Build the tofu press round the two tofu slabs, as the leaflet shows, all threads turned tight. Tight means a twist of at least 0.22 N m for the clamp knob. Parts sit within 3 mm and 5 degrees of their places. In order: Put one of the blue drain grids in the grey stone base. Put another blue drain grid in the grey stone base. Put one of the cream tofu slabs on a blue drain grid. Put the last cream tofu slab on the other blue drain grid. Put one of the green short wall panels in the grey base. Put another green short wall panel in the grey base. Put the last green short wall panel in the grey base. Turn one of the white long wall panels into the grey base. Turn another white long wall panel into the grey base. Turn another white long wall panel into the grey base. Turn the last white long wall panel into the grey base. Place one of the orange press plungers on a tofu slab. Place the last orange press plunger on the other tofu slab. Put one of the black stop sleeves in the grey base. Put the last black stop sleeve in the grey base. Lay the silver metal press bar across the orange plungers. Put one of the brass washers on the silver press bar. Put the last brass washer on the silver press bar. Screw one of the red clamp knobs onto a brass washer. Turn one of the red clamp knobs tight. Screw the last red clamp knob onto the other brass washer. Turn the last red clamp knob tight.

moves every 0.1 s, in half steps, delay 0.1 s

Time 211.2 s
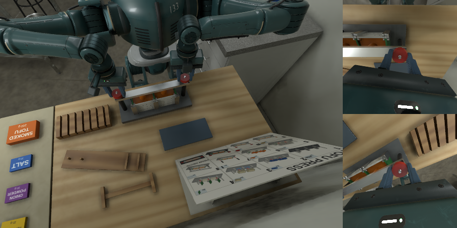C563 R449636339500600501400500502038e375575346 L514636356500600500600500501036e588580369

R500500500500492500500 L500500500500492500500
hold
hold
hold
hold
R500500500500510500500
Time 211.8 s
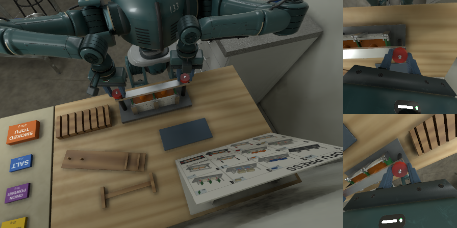C563 R449636339500600501400500501038e375575346 L514636356500600500600500501036e588580369

R500500500500520500500
R500500500500526500500
R500500500500528500500
R500500500500528500500
R500500500500526500500
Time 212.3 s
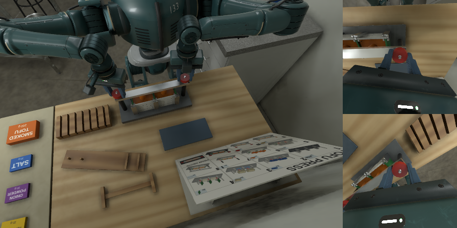C563 R449636339500600501402500520038e375575346 L514636356500600500600500502036e588580369

R500500500500522500500
R500500500500516500500
R500500500500512500500e499492504
R500500500500512500500
R500500500500512500500
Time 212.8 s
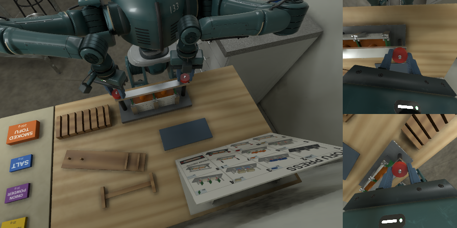C563 R449636339500600501406500534038e375574346 L514636356500600500600500502036e588580369

R500500500500512500500
R500500500500498500500 L500500500500500500500
hold
hold
hold
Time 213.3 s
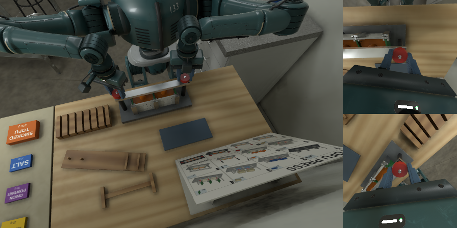C563 R449636339500600501407500536038e375574346 L514636356500600500600500502036e588580370

hold
R500500500500498500514 L500500500500500500516
hold
hold
hold
R500498500 L500496500
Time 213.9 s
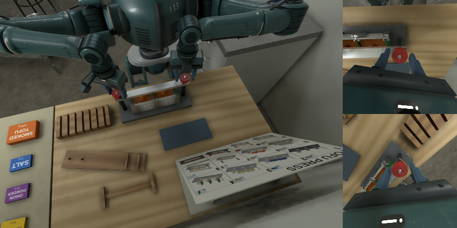C563 R449636339500600501406500535052e375574346 L514636356500600500600500502052e588580370

R500486500 L500486500
R498468499 L502470501
R494448500 L505448504
R484436498 L515434506
R461444491 L538444511
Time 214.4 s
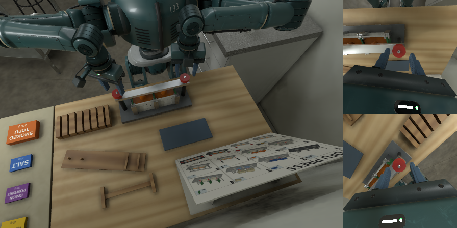C563 R448626338500600501406500535052e373572349 L516625357500600500600500502052e589575372

R438460484 L560460517
R425476479 L575476521e557506564
R423488478 L577488522e556512568
R438494482 L560494517e539512553
R463498490 L535496510
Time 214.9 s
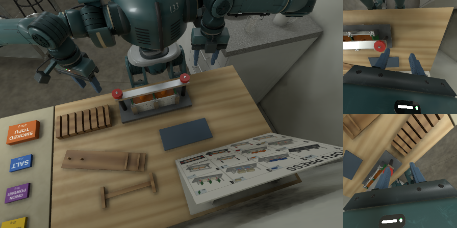C563 R430619334501600501406501535052e362583360 L534618362499600499600501502052e603577388

R483500493 L515498504
hold
hold
R500500500
hold
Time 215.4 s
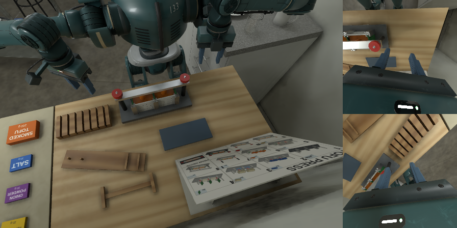C563 R428619333500600501406500535052e361585361 L536618362500600500600500502052e604577390

hold
hold
hold
hold
hold
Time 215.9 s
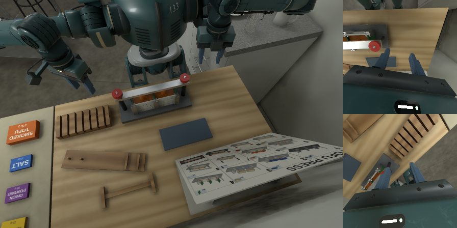C563 R428619333500600501406500535052e361585361 L536618362500600500600500502052e604577390

done
